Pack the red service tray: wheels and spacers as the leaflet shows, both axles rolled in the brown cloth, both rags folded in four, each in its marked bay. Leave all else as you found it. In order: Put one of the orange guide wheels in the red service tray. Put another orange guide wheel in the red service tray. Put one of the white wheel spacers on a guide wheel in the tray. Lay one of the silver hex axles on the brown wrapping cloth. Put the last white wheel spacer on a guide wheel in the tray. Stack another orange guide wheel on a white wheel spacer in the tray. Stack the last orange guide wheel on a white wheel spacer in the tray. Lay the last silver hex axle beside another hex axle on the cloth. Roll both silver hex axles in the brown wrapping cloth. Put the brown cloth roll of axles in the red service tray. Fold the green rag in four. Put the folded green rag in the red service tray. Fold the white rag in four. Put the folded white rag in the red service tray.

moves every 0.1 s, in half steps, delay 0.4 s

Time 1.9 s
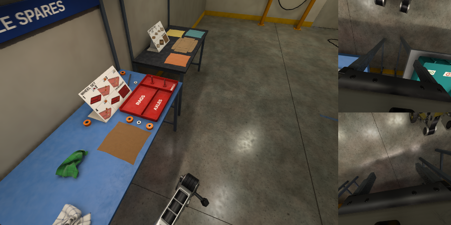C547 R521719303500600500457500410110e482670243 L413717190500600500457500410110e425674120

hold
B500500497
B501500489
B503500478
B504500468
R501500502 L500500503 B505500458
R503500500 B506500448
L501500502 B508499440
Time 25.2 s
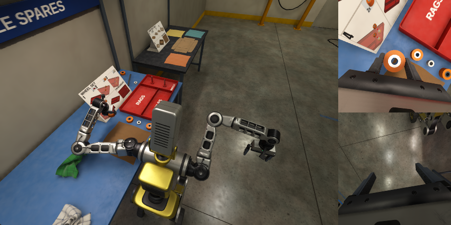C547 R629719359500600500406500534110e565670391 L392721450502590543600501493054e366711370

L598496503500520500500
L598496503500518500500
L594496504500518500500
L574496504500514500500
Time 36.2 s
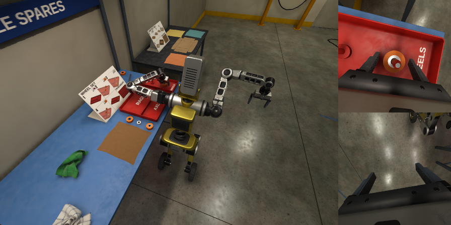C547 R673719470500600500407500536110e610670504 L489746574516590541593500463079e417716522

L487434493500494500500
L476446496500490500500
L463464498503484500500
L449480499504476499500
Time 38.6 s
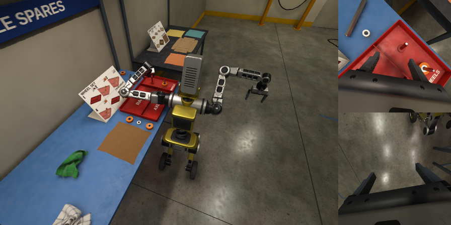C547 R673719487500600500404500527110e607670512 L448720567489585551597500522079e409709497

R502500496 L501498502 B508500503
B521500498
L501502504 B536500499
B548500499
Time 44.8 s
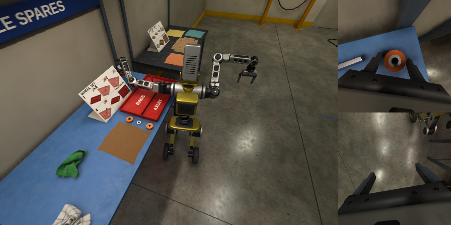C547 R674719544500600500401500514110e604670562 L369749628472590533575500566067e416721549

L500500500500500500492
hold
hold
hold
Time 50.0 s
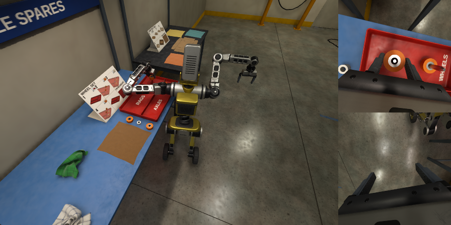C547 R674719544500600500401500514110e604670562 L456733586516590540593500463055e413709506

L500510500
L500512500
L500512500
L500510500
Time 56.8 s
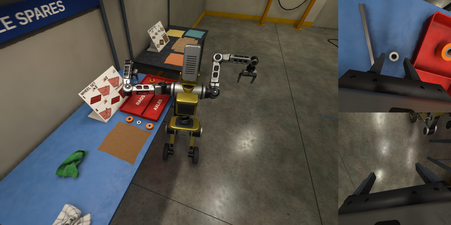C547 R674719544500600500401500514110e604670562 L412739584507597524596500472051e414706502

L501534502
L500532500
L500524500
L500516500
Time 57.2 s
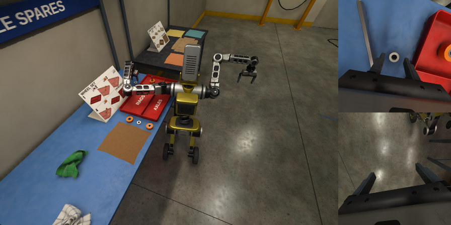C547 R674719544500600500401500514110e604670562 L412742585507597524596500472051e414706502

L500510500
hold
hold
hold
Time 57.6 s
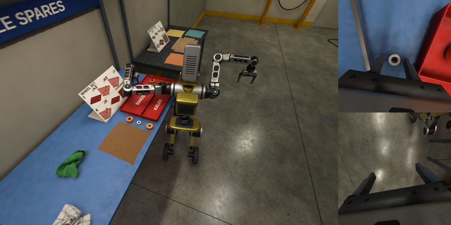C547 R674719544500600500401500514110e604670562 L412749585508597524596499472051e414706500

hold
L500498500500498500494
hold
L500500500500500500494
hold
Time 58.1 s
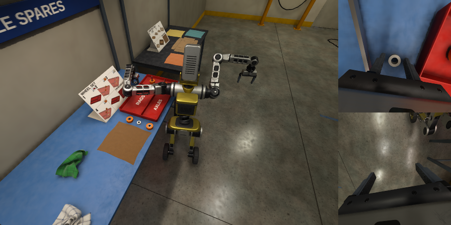C547 R674719544500600500401500514110e604670562 L412750585507597524596500472051e415706500

L500500500500500500494
hold
L500500500500500500494
hold
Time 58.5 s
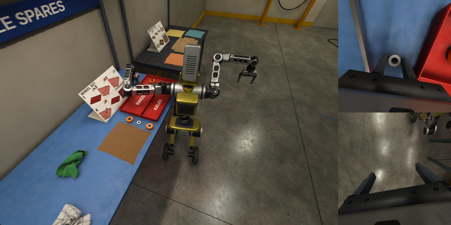C547 R674719544500600500401500514110e604670562 L412750585507597524596500472039e415706500

hold
hold
L500484500500500500494
L500464500
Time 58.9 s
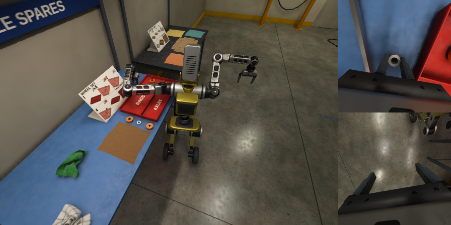C547 R674719544500600500401500514110e604670562 L412750585507597524596500472031e415706500

L500444500
L504434502
L522440503500502500500e495502519
L542454503500504500500e495504519
L558464506500506500500e494504522
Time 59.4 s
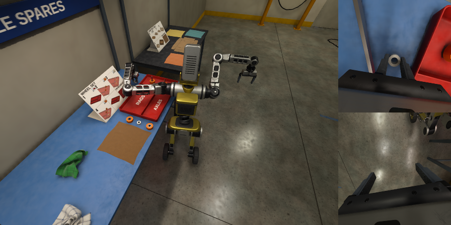C547 R674719544500600500401500514110e604670562 L412744585507597524596500472031e414706501

L566470507500508500500e494506528
L569474508500508500500
L570474506500506500500
L570474506499506498500
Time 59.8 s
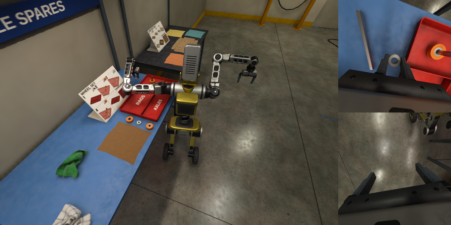C547 R674719544500600500401500514110e604670562 L418732585507597524596500470031e413706504

L569474505499508498500e497494542
L571480501e500486533
L572490495e501486524
L570498492e502482516
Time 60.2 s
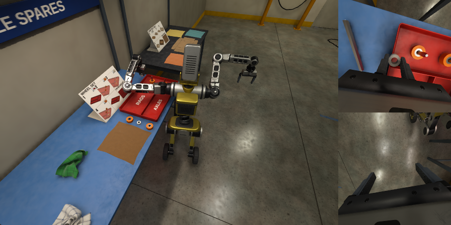C547 R674719544500600500401500514110e604670562 L434726587508597524594501466031e412707511

L561506491e503478508
L539516495e503484498
L517522499
L503516500
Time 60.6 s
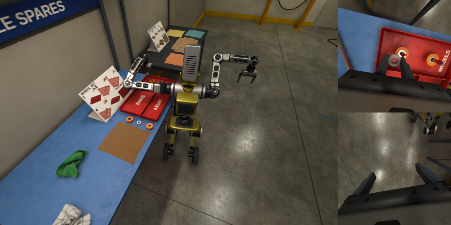C547 R674719544500600500401500514110e604670562 L449723587509597523593500463031e412705519

hold
hold
hold
L500500500
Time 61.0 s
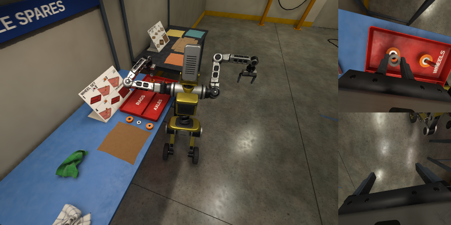C547 R674719544500600500401500514110e604670562 L456726586510597523593500463031e412702520

L500504500
L500510500
L500512500
L500510500
L500510500
L500512500
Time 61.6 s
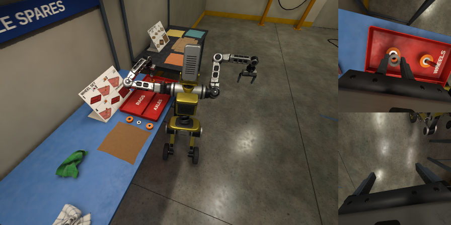C547 R674719544500600500401500514110e604670562 L456727586510597523593500463031e412702519

L500512500
L500510500
L500512500
L500512500
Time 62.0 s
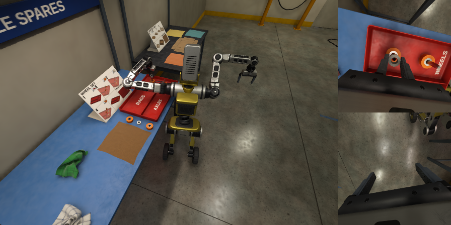C547 R674719544500600500401500514110e604670562 L456729586510597523593500463031e413701517

L500512500
L500510500
L500510500
L502512499
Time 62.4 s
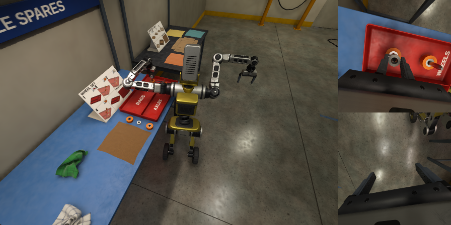C547 R674719544500600500401500514110e604670562 L456732586510597523593500463031e413701516

L502512499
L500510500
L500510500
L500512500
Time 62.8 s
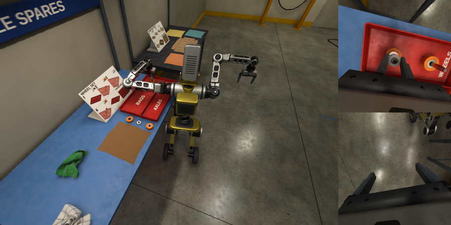C547 R674719544500600500401500514110e604670562 L456734586510597523593500463031e413700515

L500512500
L500510500
L500510500
L500512500500502500500
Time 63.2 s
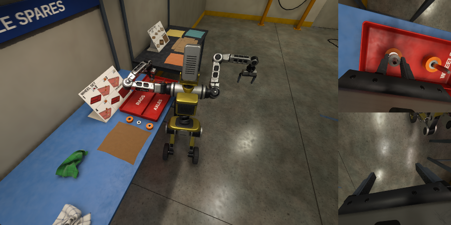C547 R674719544500600500401500514110e604670562 L456737585510597523593500463031e413700514

L500512500
L500512500
L500510500
L500508500
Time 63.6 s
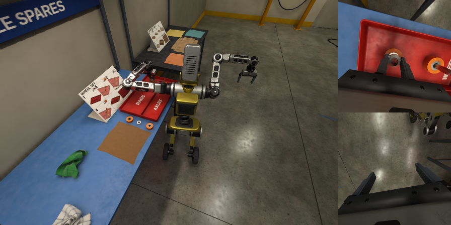C547 R674719544500600500401500514110e604670562 L456739585510597523593500463031e413700513

L500500500
hold
hold
hold
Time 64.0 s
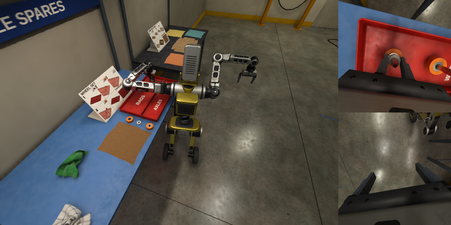C547 R674719543500600500401500514110e604670562 L456741585510597523592500462031e413699512

hold
hold
L500500500500500500516
hold
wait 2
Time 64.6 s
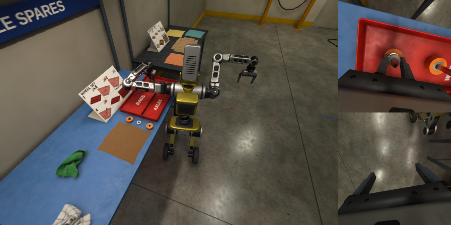C547 R674719544500600500401500514110e604670562 L456741585510597523592500462031e413700512

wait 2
L500472500
L500442500
L500432500
L500438500
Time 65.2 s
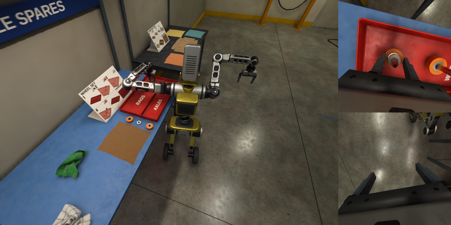C547 R674719544500600500401500514110e604670562 L456741585510597523592500462047e413700512

L500462500
hold
L500500500
hold
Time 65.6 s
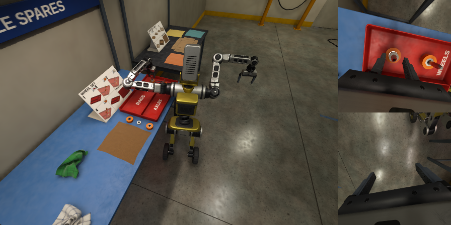C547 R674719544500600500401500514110e604670562 L456729585510597523592500462047e413701516

L498500501501500502494
L479500506498498504500
L459500512494496505500
L438500518492496506494
L423502521492494509500e505478491
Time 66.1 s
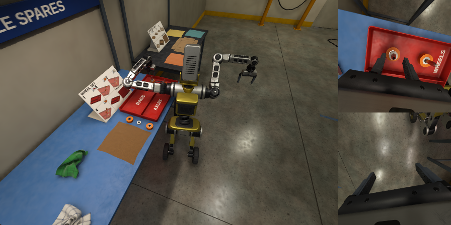C547 R674719544500600500401500514110e604670562 L456726585510597523593500462047e412702519

L416500522492494509494e511460489
L414498523491494512500e510462497
L416500525491494512500e507472510
L416500525492494509500e510470513
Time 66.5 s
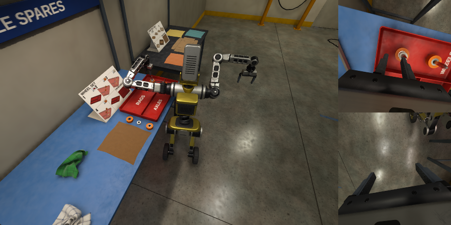C547 R674719544500600500401500514110e604670562 L446726588505598519593502464035e413701519

L416498522492494509500e512470519
L416498522491494512500
L415502520491494512497
L416506519493494510500
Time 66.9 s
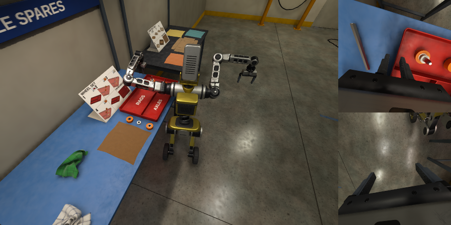C547 R674719544500600500401500514110e604670562 L427726593497599512595506469029e415694519

L417512513496496508500
L416518509500498507500
L415522505503500508500
L416524502503500508500
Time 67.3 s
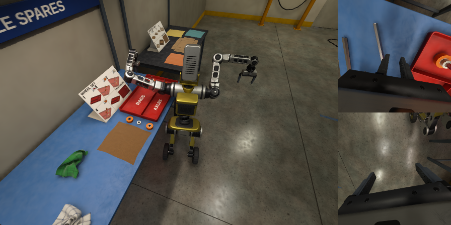C547 R674719544500600500401500514110e604670562 L408727598490599505595511472026e416689524

L416524502502500506500
L416524502500500507500
L418524502502500509500
L417524503503500508500
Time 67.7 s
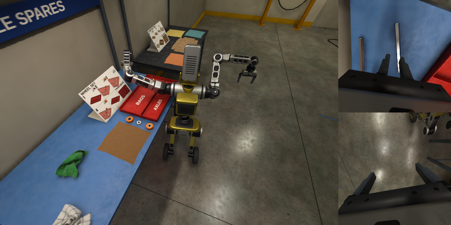C547 R674719544500600500401500514110e604670562 L390731599485599504595516473026e416691528

L417524503503502508500
L420524504502502506500
L437520503502500506500
L457514503
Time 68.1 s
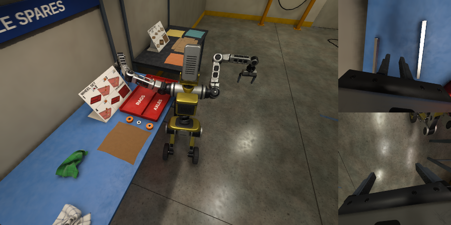C547 R674719544500600500401500514110e604670562 L372736599480598505594521474026e416694533

L477504503
L492500503501500502500
hold
hold
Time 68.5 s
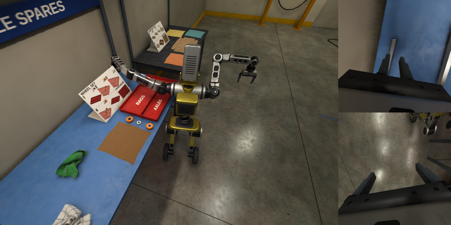C547 R674719544500600500401500514110e604670562 L356741599476597506593524474026e417696542

L500502500
L497506500
L497508500
L497510500
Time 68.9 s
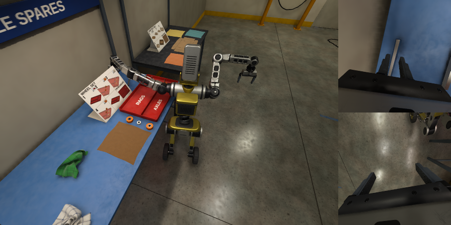C547 R674719543500600500401500514110e604670562 L354741600476597507593525474026e418696545

L498512501
L498512501
L498512501
L497510500
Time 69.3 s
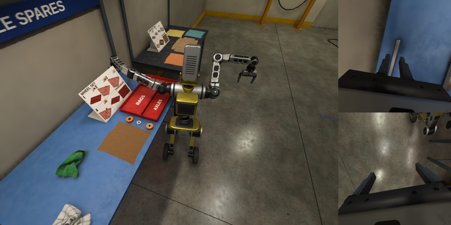C547 R674719544500600500401500514110e604670562 L354742600476597507593525474026e418697545

L496510501
L496512501
L498512501
L498510501
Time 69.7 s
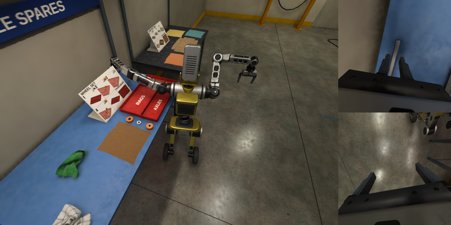C547 R674719544500600500401500514110e604670562 L354745600476597507593525474026e418698545

L498510501
L498512501
L497512500
L497510500
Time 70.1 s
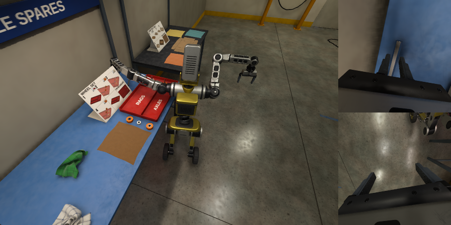C547 R674719544500600500401500514110e604670562 L353747600476597507593525474026e417699545

L497510500
L498510501
L500500500
hold
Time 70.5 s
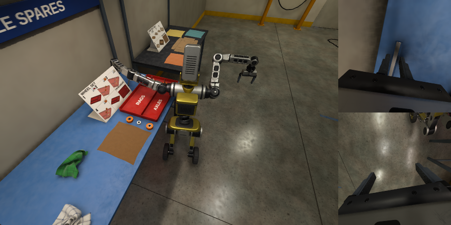C547 R674719544500600500401500514110e604670562 L352750600476597507593525474026e417700546

hold
hold
hold
hold
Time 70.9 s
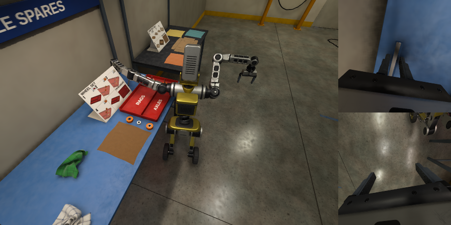C547 R674719544500600500401500514110e604670562 L352750600476597507593525474026e417700546

L498500501500500500474
hold
hold
hold
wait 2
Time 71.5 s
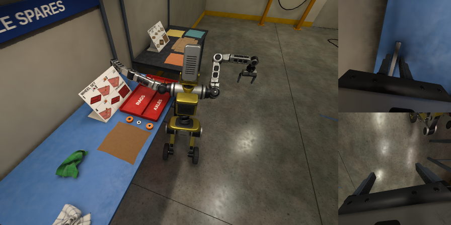C547 R674719544500600500401500514110e604670562 L352750600476597507593525474025e417700546

L504494499
L509482498
L518472504
L525468513
L530472522
L532480528
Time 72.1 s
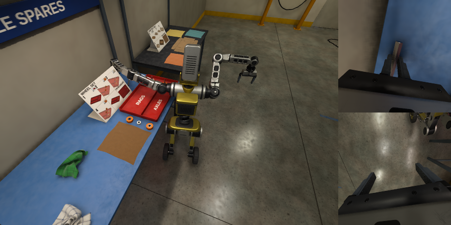C547 R674719544500600500401500514110e604670562 L352750600476597507593525474017e417700546

L533484533
L533486533
L533486533
L532486531
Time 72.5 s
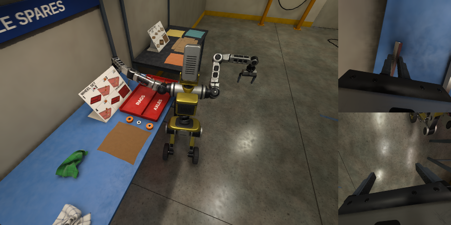C547 R674719544500600500401500514110e604670562 L357744603476597507593525474017e418697545

L527488525
L518492517497500500500
L509494508
hold
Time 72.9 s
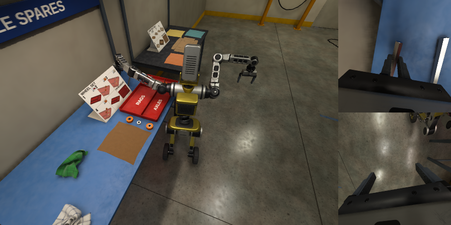C547 R674719544500600500401500514110e604670562 L364742610476597507593525474017e420694548

hold
hold
hold
hold
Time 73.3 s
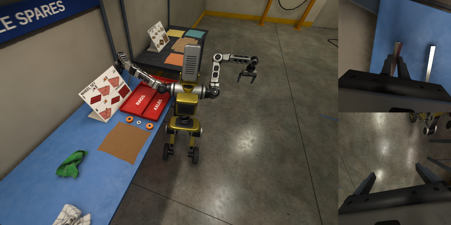C547 R674719544500600500401500514110e604670562 L368740614476597506593525474017e422692552

hold
L502496499
hold
L500496497
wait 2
L518490497498504501500
L536480495498508501500
L552472493500514500500
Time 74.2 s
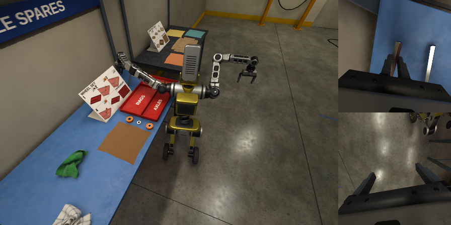C547 R674719544500600500401500514110e604670562 L368740614476597507593525474017e422692551

L564470491500516500500
L570468489498516501500
L570466489497518500500e494494462
L570466489497518500500
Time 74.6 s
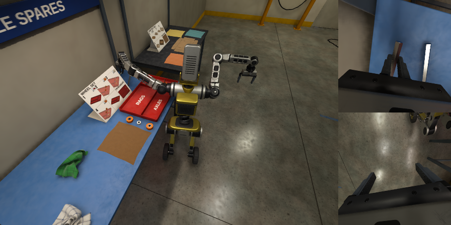C547 R674719544500600500401500514110e604670562 L372739614476597507592525471017e421690547

L571468491499516498500
L570470489500516500500
L569476488498518501500
L567480489497522500500
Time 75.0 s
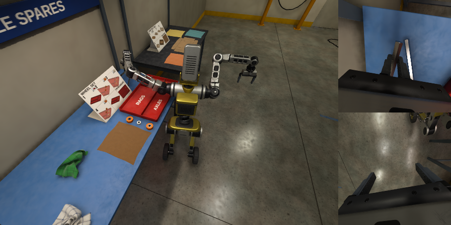C547 R674719544500600500401500514110e604670562 L386732612477597510588525459017e419688537

L567484489499524498500
L566490487499526498500
L563494487498526501500
L563494487498524501500
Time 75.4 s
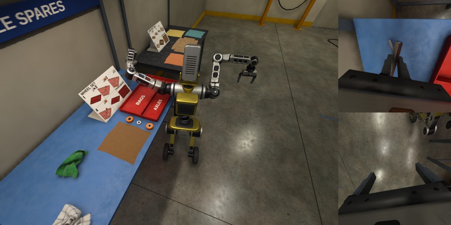C547 R674719544500600500401500514110e604670562 L401726610478597513582525448017e418687532

L562494485498524501500
L562494485500524500500
L565494486500526500500
L565494486497526500500
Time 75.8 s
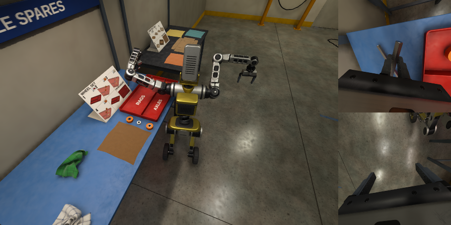C547 R674719544500600500401500514110e604670562 L414724608482597516572525435017e418687528

L563496487497524500500
L563496487498524501500
L563496484500526500500
L563494484500526500500
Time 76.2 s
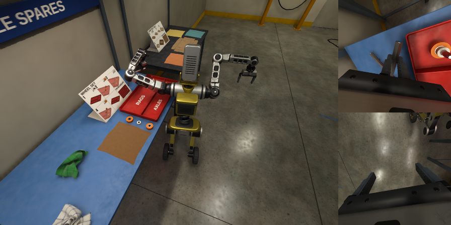C547 R674719544500600500401500514110e604670562 L430724604485597520557525422017e418687526

L563494487500524500500
L563494487498524501500
L565496486498526501500
L565496486500526500500
